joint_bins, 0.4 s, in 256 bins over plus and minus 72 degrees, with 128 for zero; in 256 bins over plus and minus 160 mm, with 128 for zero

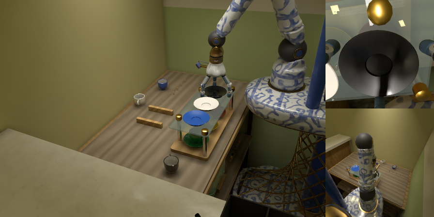R joints -38 15 -15 134 9 32 142, 351 130 163, -1 1 -100, -61 -79 -1, 121, tips 0 -69 147, 59 34 147, -59 34 147. Torso joints 576. Base. Camera -32 1288 839, 43 -73 -53, -88 -46 -7

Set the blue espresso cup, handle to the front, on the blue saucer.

130 124 124 120 124 140 128 187 128 137 128 121 124 128 135 124 128 128 128 128 128
